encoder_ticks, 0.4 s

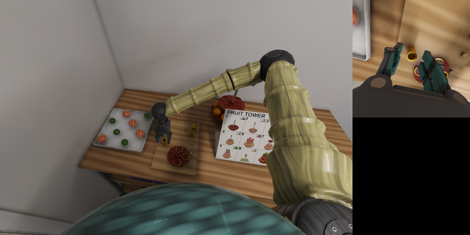R joints 93 32 61 116 79 65 107, 597 -49 79, 0 0 -100, -37 -93 0, 48. Torso joints 772. Base. Head -13 50. Camera 126 -17 817, 63 -14 -76, -22 -98 0
3101,2418,2745,3368,2951,2786,3268,48,772,0,0,2048,1905,2613

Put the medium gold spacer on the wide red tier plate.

3088,2413,2736,3356,2939,2775,3268,8,772,0,0,2048,1905,2613
